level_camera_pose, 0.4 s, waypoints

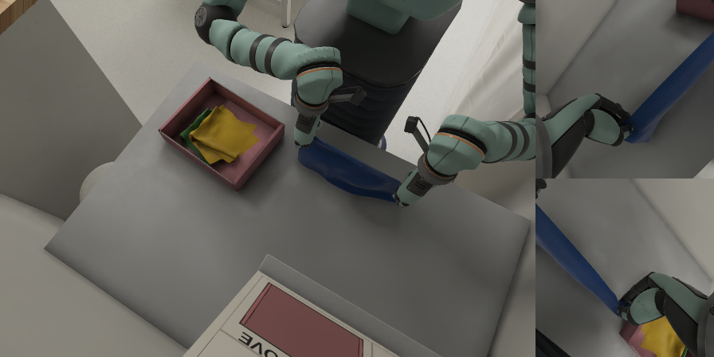R 79 678 367, 23 90 37, -47 44 -77, 0, tips 10 38 102, 14 47 104, 3 47 104. L 270 680 242, 24 90 36, 50 -43 75, 0, tips 15 -40 101, 20 -49 105, 4 -46 104. Base. Camera 1598, -3 93 36, 100 3 0
R520669342523590537453544423000t500500500i500500500m500500500 L567670310524590536550457575000t500500500i500500500m500500500 B500500500

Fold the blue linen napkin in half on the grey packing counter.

R515673335523590537453544423000t506519491i502484493m501494497 L563673304524590536550457575001t501485491i497516493m500506497
